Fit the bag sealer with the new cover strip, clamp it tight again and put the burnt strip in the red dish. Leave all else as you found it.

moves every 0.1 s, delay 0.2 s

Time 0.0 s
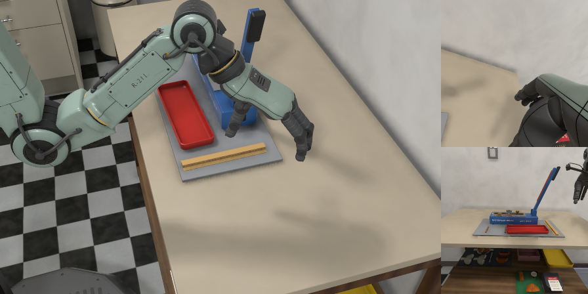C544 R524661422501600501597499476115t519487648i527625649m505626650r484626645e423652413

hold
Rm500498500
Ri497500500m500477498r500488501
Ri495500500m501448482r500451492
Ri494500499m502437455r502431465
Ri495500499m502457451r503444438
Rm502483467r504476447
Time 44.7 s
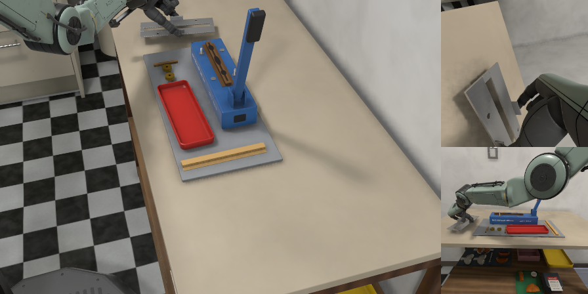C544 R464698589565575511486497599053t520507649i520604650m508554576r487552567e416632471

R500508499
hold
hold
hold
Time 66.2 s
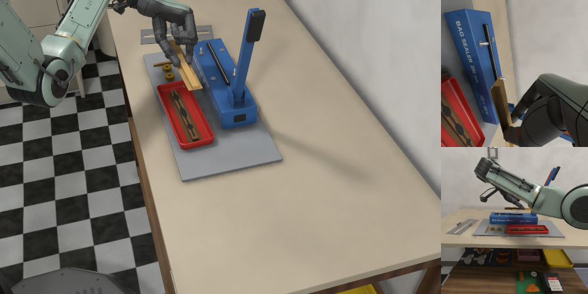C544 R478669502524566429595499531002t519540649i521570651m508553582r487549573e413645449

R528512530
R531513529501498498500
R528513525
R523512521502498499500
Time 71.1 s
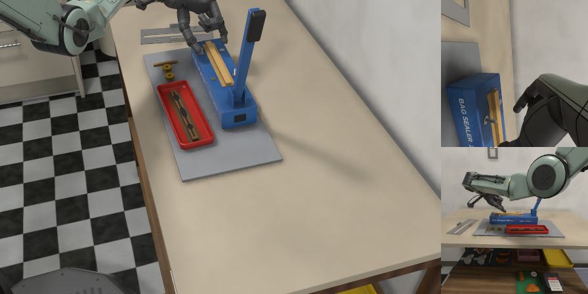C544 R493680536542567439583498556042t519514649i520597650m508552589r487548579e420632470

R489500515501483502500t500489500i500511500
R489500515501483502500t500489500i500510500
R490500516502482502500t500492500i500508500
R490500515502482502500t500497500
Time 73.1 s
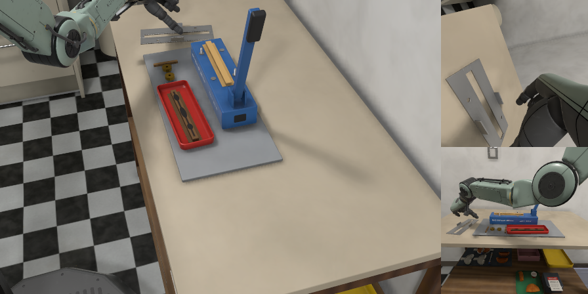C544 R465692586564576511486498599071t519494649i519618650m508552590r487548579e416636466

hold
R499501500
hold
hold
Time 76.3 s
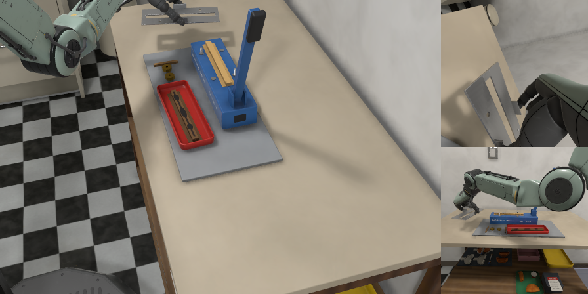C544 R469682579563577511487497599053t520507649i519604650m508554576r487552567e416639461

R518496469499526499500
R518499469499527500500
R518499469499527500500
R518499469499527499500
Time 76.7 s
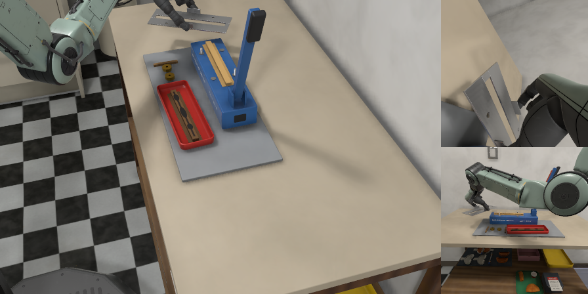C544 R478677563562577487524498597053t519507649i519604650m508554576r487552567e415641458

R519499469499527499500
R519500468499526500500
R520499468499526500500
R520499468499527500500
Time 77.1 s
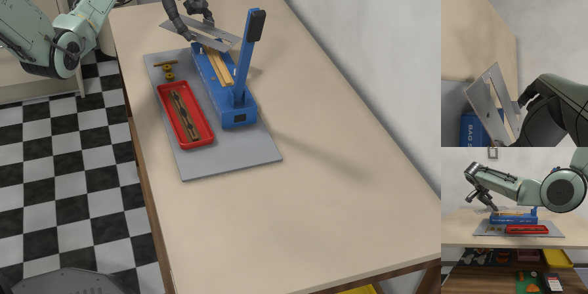C544 R486677548552577463560498580053t519507649i519604650m508554576r487552567e416639460

R520499468499527500500
R518499470499525500500
R516500473499522500500
R512505482499515499500
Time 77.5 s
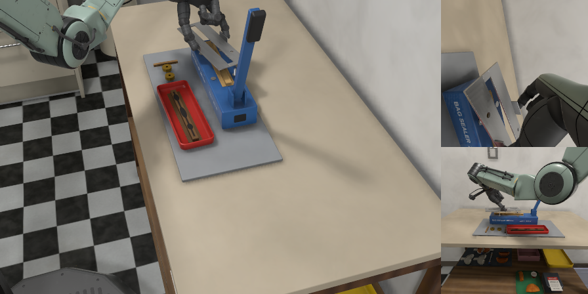C544 R494677533533577446586499551053t519507649i519604650m508554576r487552567e421636465

R507510490499508499500
R502508496499503500500
hold
hold
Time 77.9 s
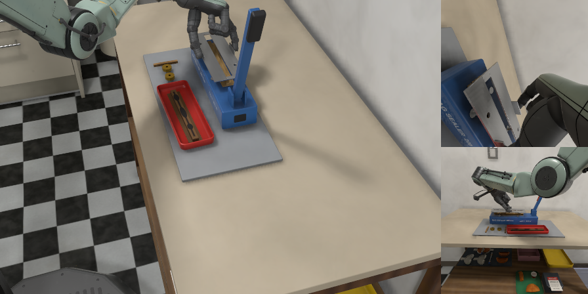C544 R498680526522577440594499534053t519507649i519604650m508554576r487552567e425632468

hold
R500501500501501499500
R501502500501502498500
R501503500
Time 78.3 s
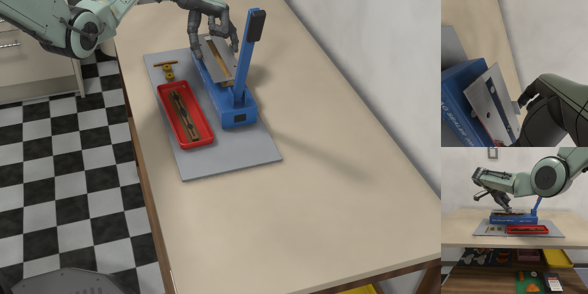C544 R498680526522577439594499533053t519507649i519604650m508554576r487552567e425632468

R500503501
R500504500
R500504500
R500505500
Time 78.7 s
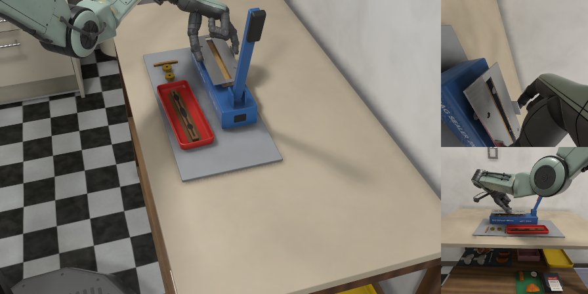C544 R498682526522577440595498531053t519507649i519604650m508554576r487552567e425632469

R500504500
R500504500
R500505500
R500505500
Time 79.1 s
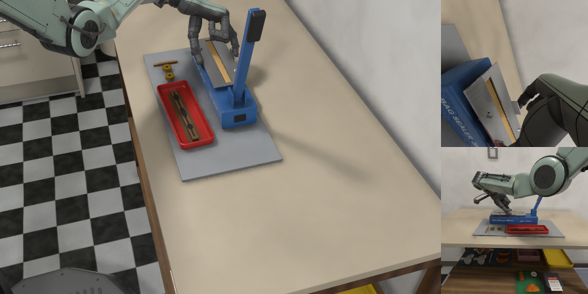C544 R498684526522577440595498531053t519507649i519604650m508554576r487552567e425632469

R500503500
R500501500
hold
hold
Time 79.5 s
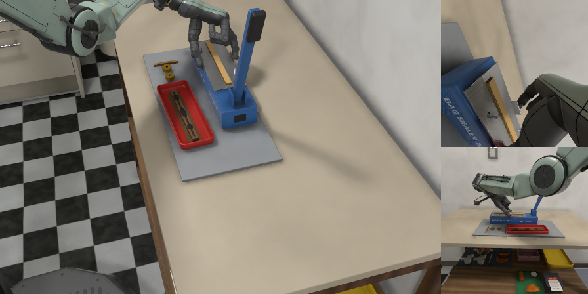C544 R498686526522577440595498531053t519507649i519604650m508554576r487552567e425631469

Rt500510500i501490500
Rt501500500i500499500
Rt500499500i500501500
hold
Rt500499500i500501500
hold
Rt500496500i500505500m500500501r500500501
Rt500495500i500506500m500499506r500498506
Rm500498509r500497508
Rm500498509r500497508
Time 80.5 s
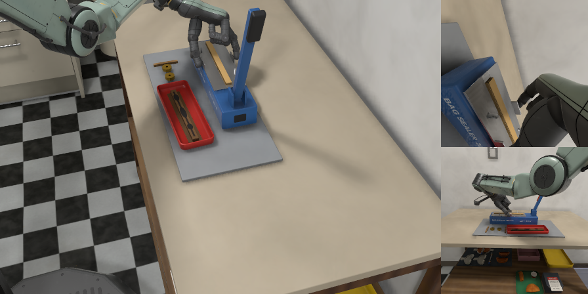C544 R498686526522577440595498531058t519504649i519608650m508554576r487552567e425632469

R500497500m500500507r500499506
R500492500
R500488500r500500502
R499485499r500500501
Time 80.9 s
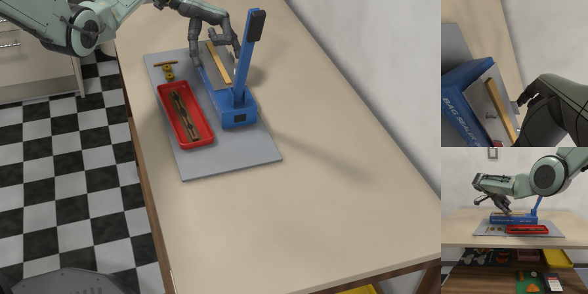C544 R498685526522577440595498531064t519499649i519613650m508552588r487548578e425632469

R500487499m499500501
R500494500
hold
hold
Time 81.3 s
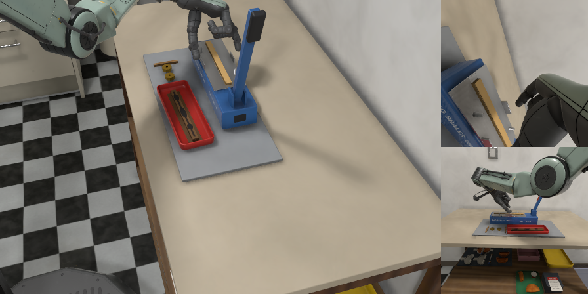C544 R498680526522577440595497531064t519499649i519613650m508553589r487548579e425632468

R492499499505500502500t500502500i500498500
R483498499511500504500t500505500i500495500
R475498498516500505500t500508500i500492500
R471497498519500506500t500510500i500490500
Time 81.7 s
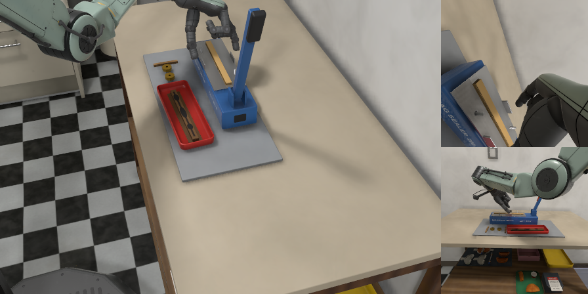C544 R496680526520580444595498531062t519501649i519611650m507553590r487548579e424633467

R468497497521501507500t500511500i500490500
R467498497522501508500t500511500i500490500
R467499497522501508500t500510500i500490500
R468501498522501508500t500510500i500495500
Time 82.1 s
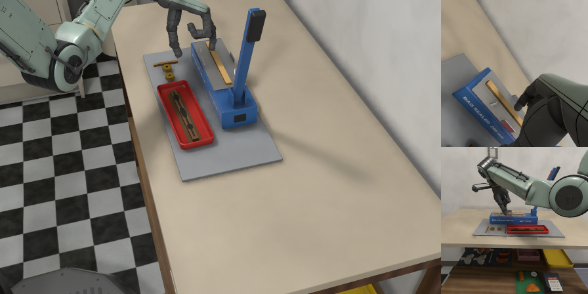C544 R482679526511595471595498530044t519513649i519599650m507553590r487548579e418642454

R474512498516500506500t500502500i500495500
R482525498509500504500t500502500i500495500
R489531499504500502500t500499500i500498500
R494530499502500501500t501507499i501493499m501500498r500500499
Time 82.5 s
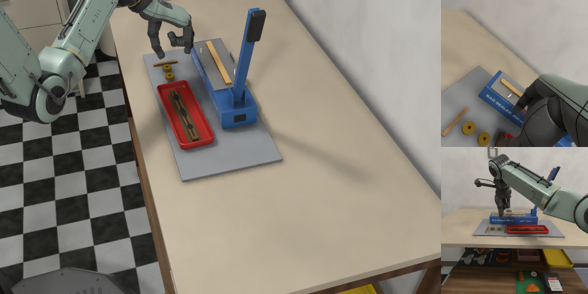C544 R469683526502600498595499530031t519522649i520591650m507553589r487548579e412649438

R497518499t500502500i499498500m501500500r500500501
Rt500503500i500496500r500500501
R500500499t500499500i500502500m500500501
Ri500501500
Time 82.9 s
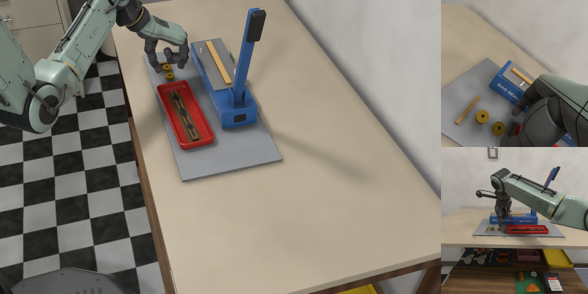C544 R466693526500600500595500530025t520525648i520586650m508552589r487548580e410651433

R500501501500501500500t500501500i500499500
R499508504499506502500t500504500i500494500
R498516508499511503500t500508500i501491500
R499518506499512503500t500510500i501490500
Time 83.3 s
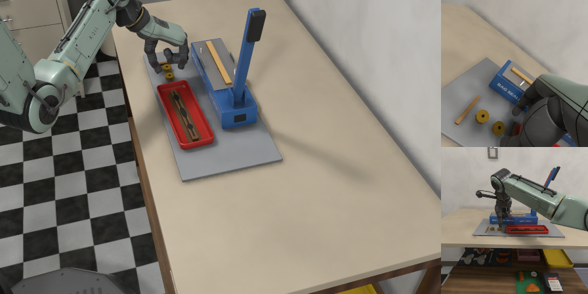C544 R466693526500600500596500528024t520525648i520586650m508552589r487548580e410651433

R500515503499511503500t500510500i500496500
R500509500t500503500i500496500
R500504499500502500500t500499500i500499500
Rt501503499i501494499m500500499r500500498
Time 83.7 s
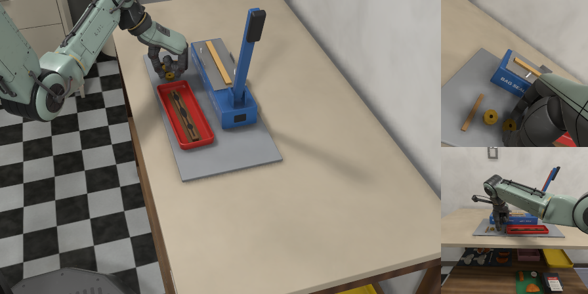C544 R466700528495600499599505512010t520535649i521577650m508552589r487548580e411649439

Rt500507498i501492498m500500496r500500496
Rt500510498i501491498
R500500500t501510498i501490498m500500496r500500496
R500498500t502511497i502489497m500500496r500500497
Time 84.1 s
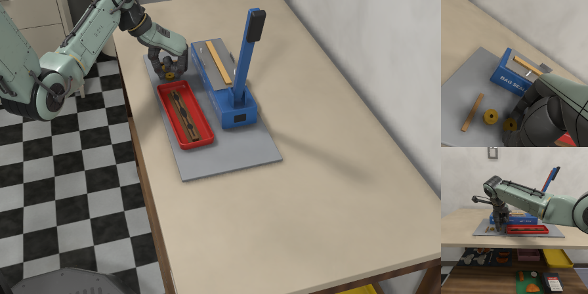C544 R466701528495600499599505511010t519535648i521575650m508553587r487548577e411649440

R500495500t502513497i502488496m500500496r500500497
R500491500t502514497i502487496m500500496r500501497
R500487500
R500481500m500500496r500501497
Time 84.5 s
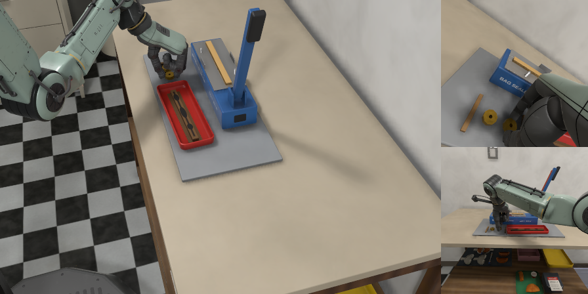C544 R466699528495600499599505511009t519535648i521574650m508553582r487548573e411649440

R500478500
R500485500m500501497r500501497
hold
hold
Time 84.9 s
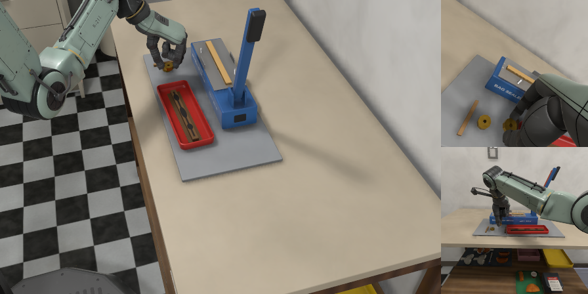C544 R466691528495600500599505511009t519535649i521574650m509553577r487550570e412649440

Rt503514496r500501499
R500497500
R506483498
R513469496500499500500
R521467493500493501500
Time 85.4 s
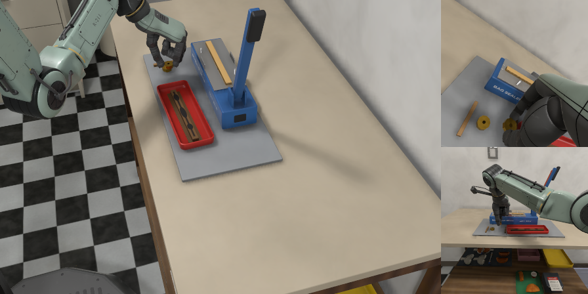C544 R466691528495600499599505511009t519535649i521574650m509554576r487551567e412649441

R528473490500486501500
R533484488500479500500
R535495488500473499500
R535501488500471500500
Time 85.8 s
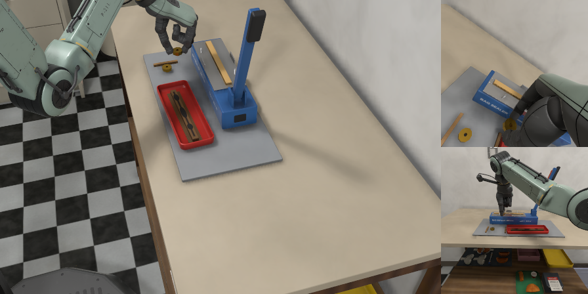C544 R474678525494600499597506522009t520535649i521574650m509554576r487551567e416648441

R534501488500472500500
R534501488501472500500
R534501488501472500500
R534501488501472499500
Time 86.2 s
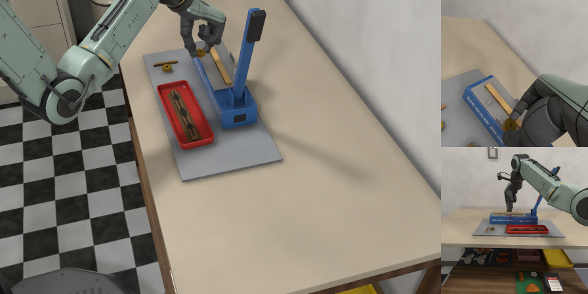C544 R490676520495600496580506560009t520535649i521574650m509554576r487551567e422648437

R533500489501473499500
R528500490500477500500
R521500493500483500500
R513500495500489500500
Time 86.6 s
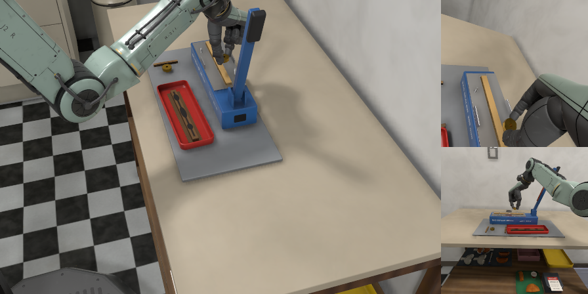C544 R505677516497600496547505588009t520535649i521574650m509554576r487551567e434645437

R505500497500495500500
hold
hold
R498503501
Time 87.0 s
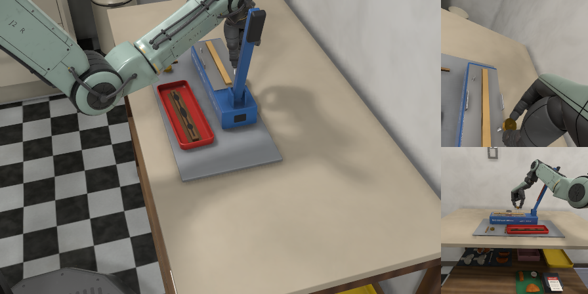C544 R512677513498600495530505595009t520535649i521574650m509554576r487551567e441642438

R496507501
R497507501500499500500
R499505500
R500504500
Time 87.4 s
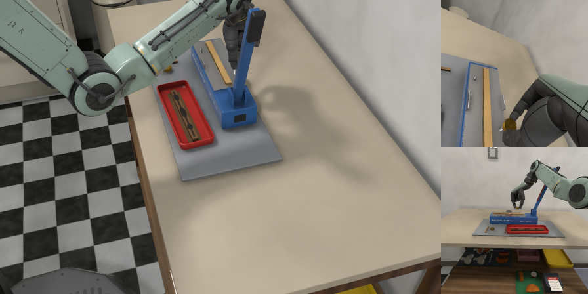C544 R511678513498600495530505595009t520535649i521574650m509554576r487551567e440642437

R500505500
R500506500
R500506500
R500506500
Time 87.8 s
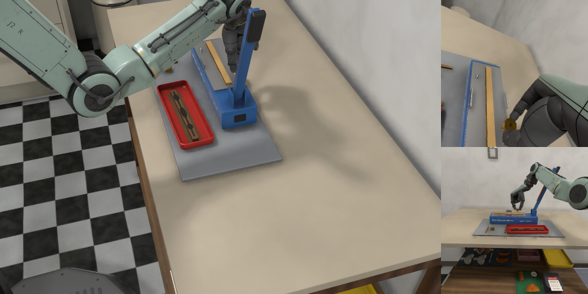C544 R510681514498600495529505595009t520535649i521574650m509554576r487551567e440642437

R500506500500502500500
R500504500500511500500
R500501500500521499500
R500501499500528499500
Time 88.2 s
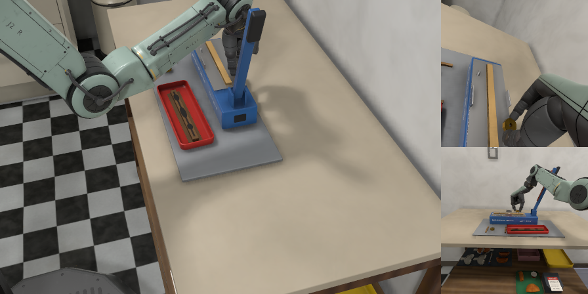C544 R510684513498600495531505595009t520535649i521574650m509554576r487551567e439643437

R500501499500532500500
R501501499500533500500
R500501499500533500500
R500500499500533500500
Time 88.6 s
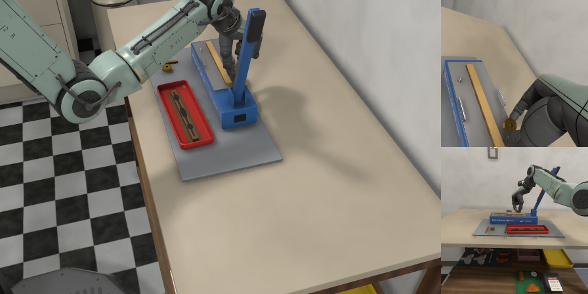C544 R510684513496600496565505576009t519535648i521574650m509554576r487551567e433646436

R500500499499531499500
R500500500499519499500
hold
hold
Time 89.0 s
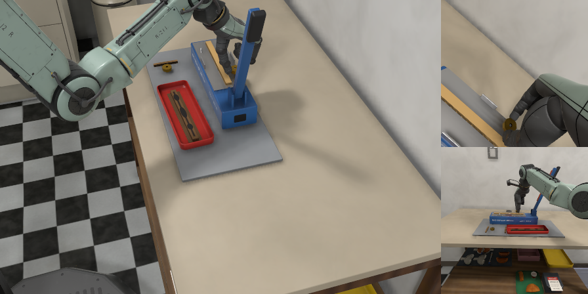C544 R510684513495600499593505535009t519535648i521574650m509554576r487551567e429646438

Rt503510498i501491498
R500499500t501503499i500497499
R499497500501500498500t499500500i500501500
R496496498501500497500t500499500
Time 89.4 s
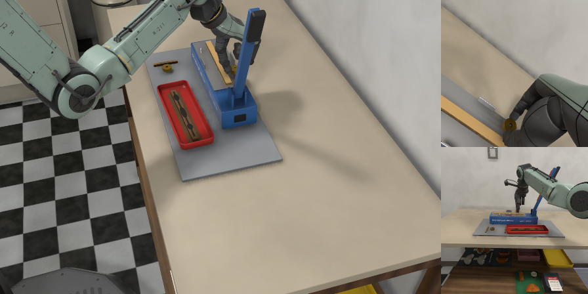C544 R510684513495600498595505530009t519535649i521574650m509554576r487551567e429646439

R486497488
R478499478t500498500i500499500
R474503480500500500500t500497500i500497499
R475504490t500494500i500499498m500499504r500499503
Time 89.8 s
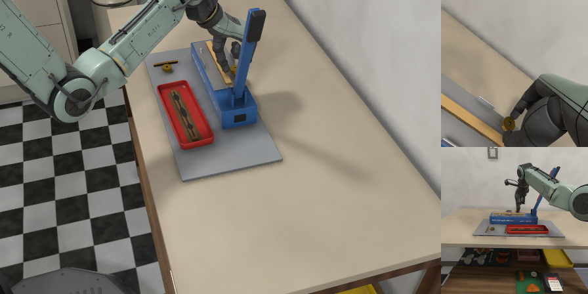C544 R508682511498600500595502530014t519534649i520581651m509554576r487551567e426647436

R486502505t500493500i499505498m500500505r500497507
R497501517t500495500i499506500m500497506r500498509
R504501523m499499509r500499507
R508501522r500500505
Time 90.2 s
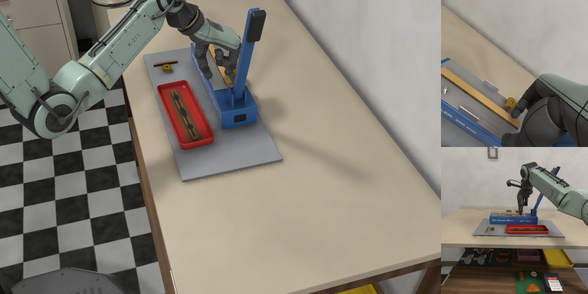C544 R499683507499600500595501530020t519529649i520582649m509553579r487550571e419650431

R515501516i499508501
R519501509i499511501m500501502
R515501495i498511501r500500501
R506501482i499504501
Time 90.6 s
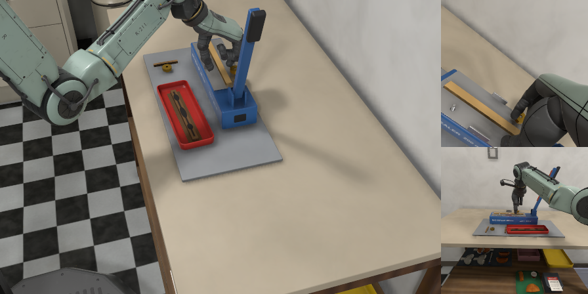C544 R502683516499600500595501530020t519526648i521579649m508552588r487548579e424648438

R496500476i500498500m500500501
R491499477i500495500
R484501483i501491499
R481502492i501490499
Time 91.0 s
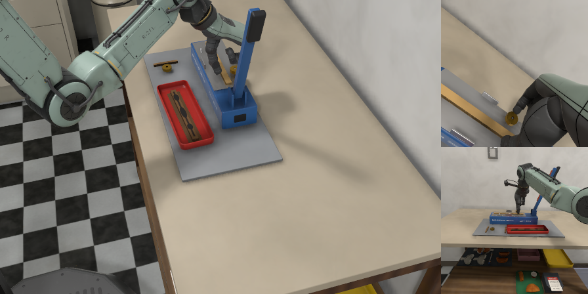C544 R506683510499600500595501530027t519526648i519593651m508552589r487548580e424648435

R487501506
R496500517i500499500
R503500522i500502500
R508500523i499505501
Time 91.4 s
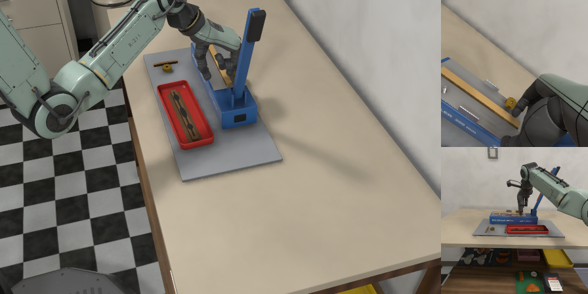C544 R499683507499600500595501530023t519526648i520584650m508552590r487549580e419650431

R516500518i499508501
R520501509i499510502
R515501495i498510501
R506500483i499504500
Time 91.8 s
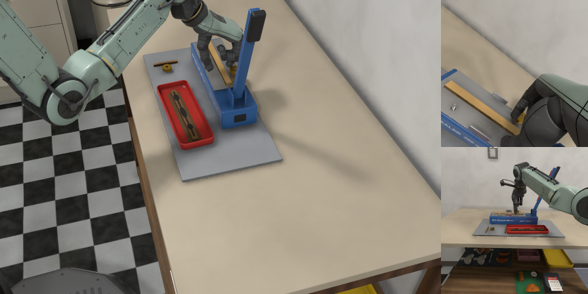C544 R502683516499600500595502530020t519526649i521580649m508552590r487549580e424648438

R497500477i500499500
R491500477i500495500
R484501482i500492499
R481502491i501490499
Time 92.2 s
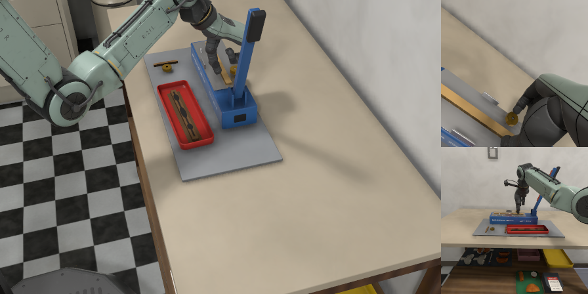C544 R506683511499600500595501530027t519526648i519593650m508552590r487549580e424648435

R486501506i501491499
R495500517i500498500
R504500523i500501500
R509500523i499505501
